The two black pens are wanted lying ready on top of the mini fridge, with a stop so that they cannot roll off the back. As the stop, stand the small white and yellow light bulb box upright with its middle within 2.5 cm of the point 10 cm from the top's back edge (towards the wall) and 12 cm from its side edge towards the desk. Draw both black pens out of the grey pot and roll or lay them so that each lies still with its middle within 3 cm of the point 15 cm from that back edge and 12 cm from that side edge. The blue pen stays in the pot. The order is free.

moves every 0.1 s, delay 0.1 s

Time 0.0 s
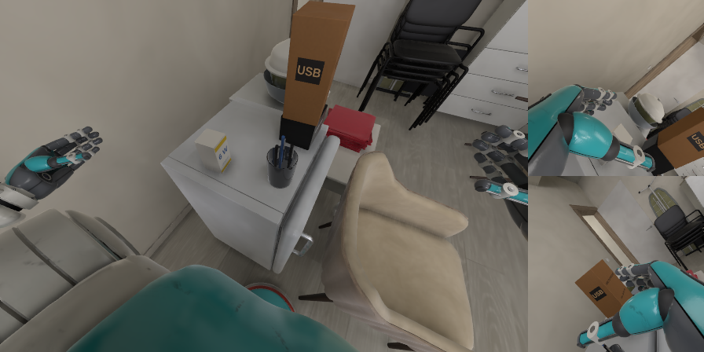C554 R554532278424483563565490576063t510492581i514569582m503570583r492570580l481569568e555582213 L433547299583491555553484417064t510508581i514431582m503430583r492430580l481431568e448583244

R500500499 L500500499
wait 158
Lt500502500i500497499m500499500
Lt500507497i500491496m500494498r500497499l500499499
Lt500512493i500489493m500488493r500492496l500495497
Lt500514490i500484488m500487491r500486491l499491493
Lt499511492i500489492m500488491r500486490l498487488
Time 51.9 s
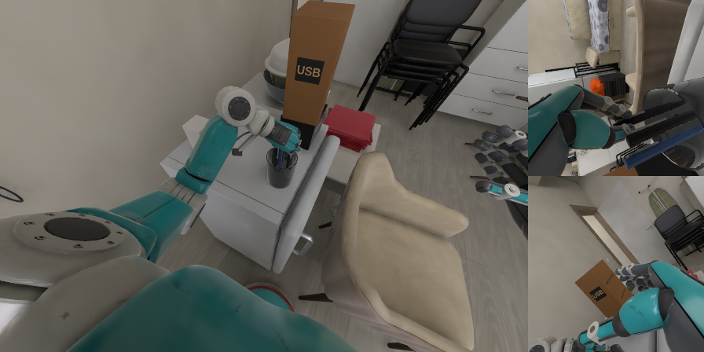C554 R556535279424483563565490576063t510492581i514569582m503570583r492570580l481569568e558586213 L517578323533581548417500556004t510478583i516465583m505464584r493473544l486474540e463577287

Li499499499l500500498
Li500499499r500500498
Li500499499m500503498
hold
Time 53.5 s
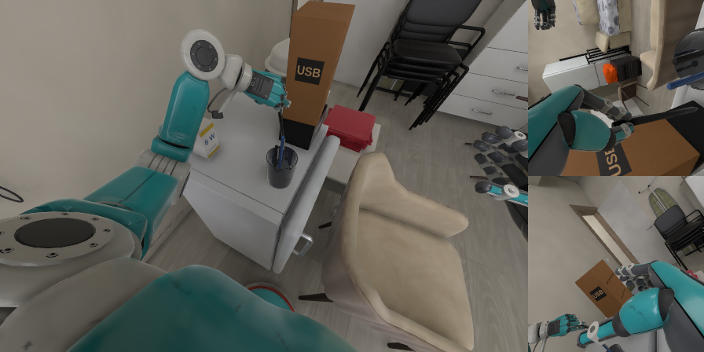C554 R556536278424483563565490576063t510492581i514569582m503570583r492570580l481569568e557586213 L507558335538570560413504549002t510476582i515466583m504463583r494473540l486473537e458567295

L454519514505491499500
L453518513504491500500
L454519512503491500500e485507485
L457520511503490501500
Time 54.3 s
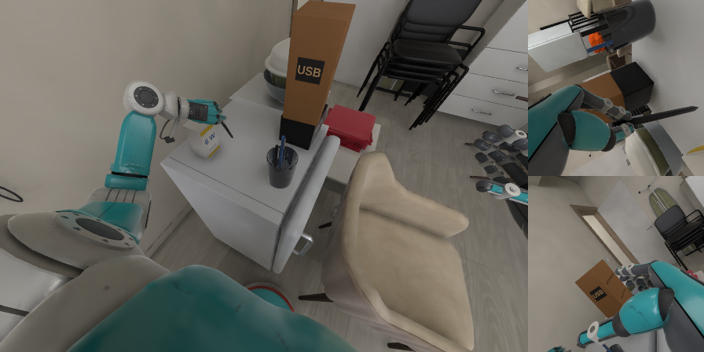C554 R556535279424483563564490576063t510492581i514569582m503570583r492570580l481569568e558586213 L472576347520563575403501526002t509476582i515466583m504463583r494473540l486473537e442573281

Li500498499
hold
hold
hold
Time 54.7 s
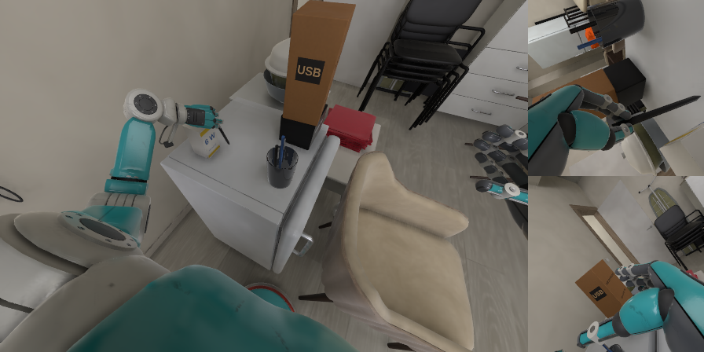C554 R556535279424483563565490576063t510492581i514569582m503570583r492570580l481569568e558586213 L470578348518562576403500523003t509476582i515464582m504462583r494473540l486473537e442574279

Lt501495498i500502499m500503499
hold
L501498498
hold
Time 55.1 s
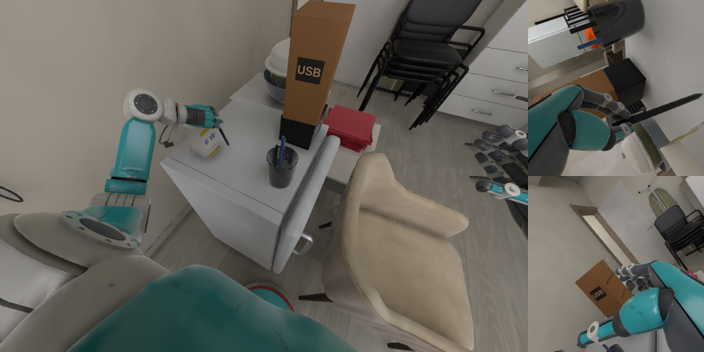C554 R556535279424483563565490576063t510492581i514569582m503570583r492570580l481569568e558586213 L470578348518562576403500523003t510476582i515465582m504462583r494473540l486473537e442574279

hold
hold
hold
L502503509
L503508517501500500500
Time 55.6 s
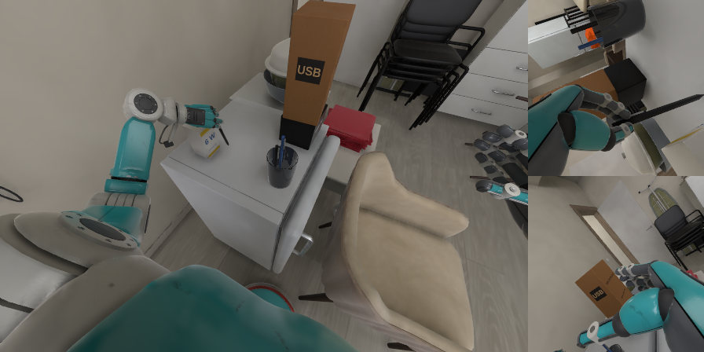C554 R556535279424483563565490576063t510492581i514569582m503570583r492570580l481569568e558586213 L470578348518562576403500523003t510476582i515465582m504462583r494473540l486473537e442574279

L500511505502500500500
L495514486503500500500
L491517474504501500500
L490520472505503500500
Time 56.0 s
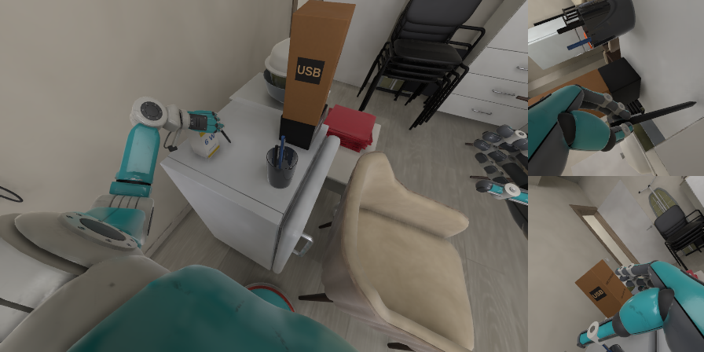C554 R556535278424483563565490576063t510492581i514569582m503570583r492570580l481569568e558586213 L469583348519559578403499524002t509475582i515465582m504462583r494473540l486473537e443575279

L488522476505508502500
L485524480506513504500
L483526485506515505500
L483527489506515504500
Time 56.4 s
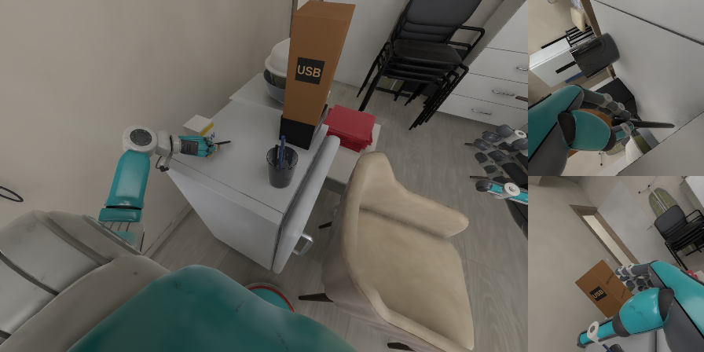C554 R556535279424483563564490576063t510492581i514569582m503570583r492570580l481569568e558586214 L464593339528554580407494537002t510475582i515466581m504462583r494473540l486473537e441579269

L486527492506513503500
L489526495505510503500
L493522496503506502500
L497516497502502500500
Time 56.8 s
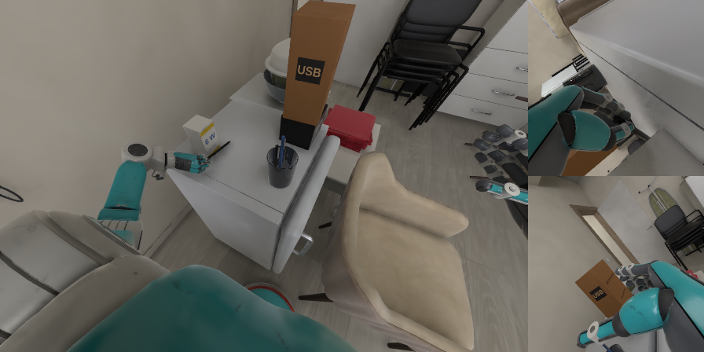C554 R556535279424483563565490576063t510492581i514569582m503570583r492570580l481569568e558586213 L459605336539549578415486551002t510475582i515466582m504462583r494473540l486473537e440579269

L500508498
hold
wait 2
Lt500498500m500502499
Lt500499500m500501500
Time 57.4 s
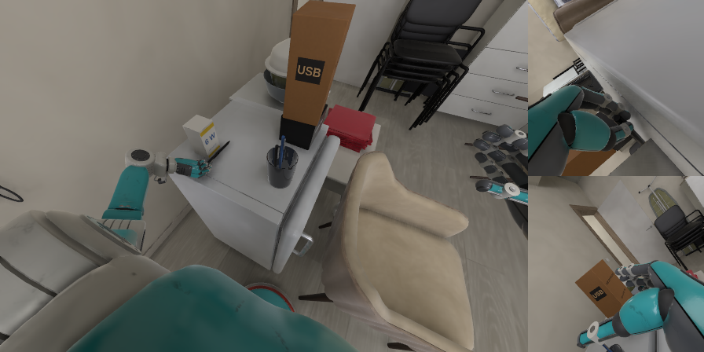C554 R556535279424483563565490576063t510492581i514569582m503570583r492570580l481569568e558586213 L458608336540548578415486552002t510475582i515466582m504462583r494473540l486473537e441579270

Lt500501500i500499500m500499500
Lt500503500i500496500m500496500
Lt500504500i500496500m500496500
Lt500503500i500496500m500496500
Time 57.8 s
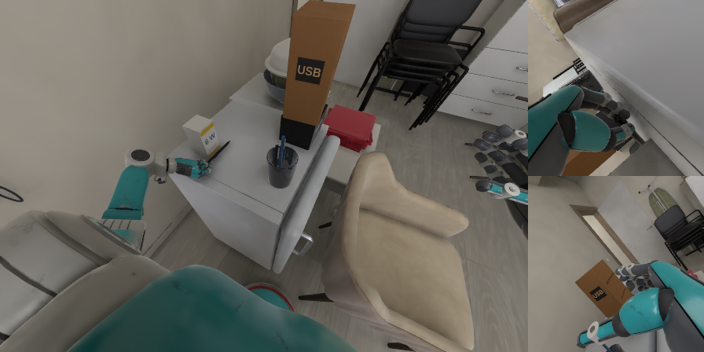C554 R556535279424483563565490576063t510492581i514569582m503570583r492570580l481569568e558586213 L458608336540548578415486552005t510477582i515464582m504461583r494473540l486473537e441579270

Li500496501m500498500r500500501l500500501
Lt500501500r500501502l500501502
Li500497501
Lr500501502
Lt500501500r500500501l500500501
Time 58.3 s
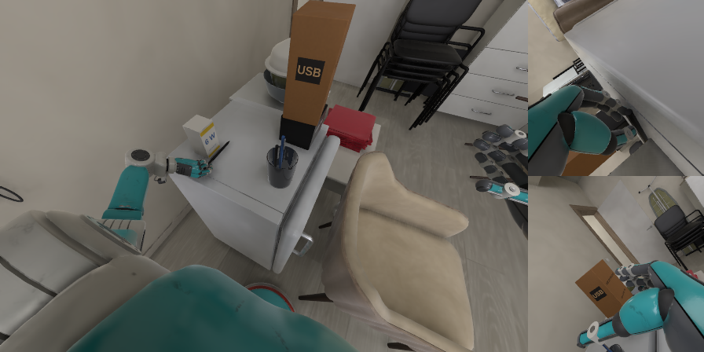C554 R556535279424483563565490576063t510492581i514569582m503570583r492570580l481569568e558586213 L458608336540548578415486552013t510480582i515458583m504457583r494474542l486474538e441579270

Lr500500501
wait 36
L509490497498498500500t500501500i500499500m500499500
L519481496495495500500t500504500i500495500m500495500
L529476497492492501500t500504500m500496500
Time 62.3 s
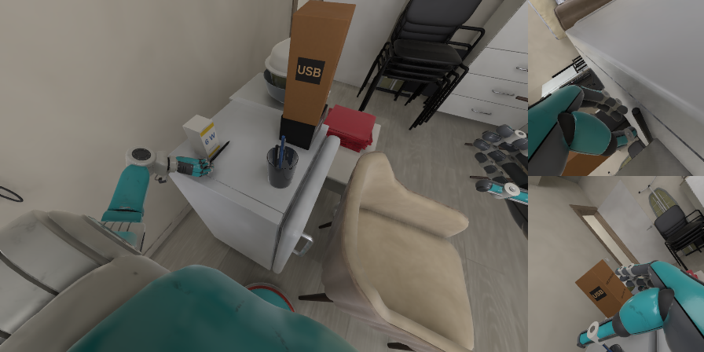C554 R556535279424483563565490576063t510492581i514569582m503570583r492570580l481569568e558586213 L461605335538550578414487550015t510482582i515457583m504457583r494474543l486474539e441579269

L534474500490489501500m500497500
L537474501489488500500
L537474501489487500500e511503510
L537473500489486500500e514502514
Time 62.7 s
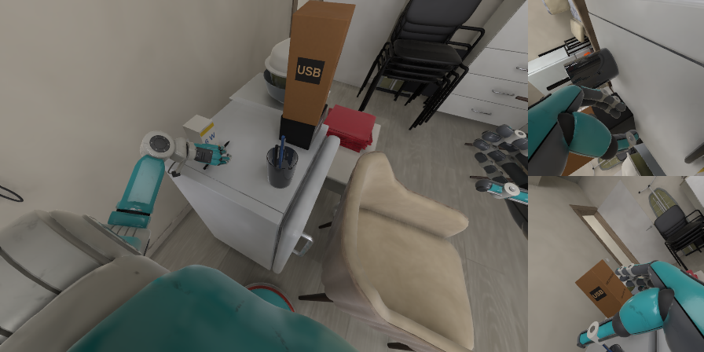C554 R556535279424483563565490576063t510492581i514569582m503570583r492570580l481569568e558586214 L475595336525562575407493537023t510485582i515453583m504453583r494474543l486474539e442581268

L537471498490486500500e516501517
L537470495491485500500
L536469492491485499500
L534467488492484499500
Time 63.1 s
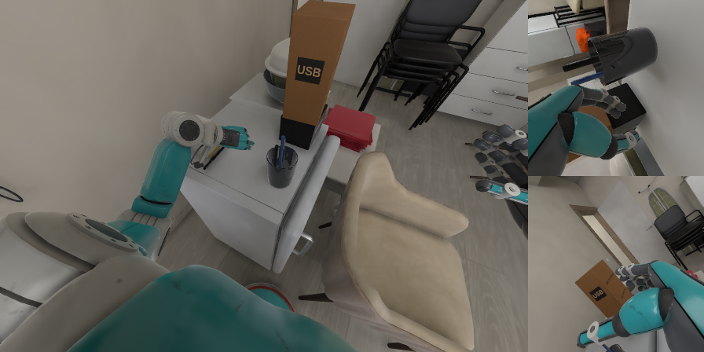C554 R556535279424483563565490576063t510492581i514569582m503570583r492570580l481569568e558586213 L488585335511571570402495520023t510485582i515453583m504453583r494474543l486474539e449581274

L532467485493484499500
L530469481494484498500e531496519
L527473479495485498500e533495515
L523481479496487498500e529496510
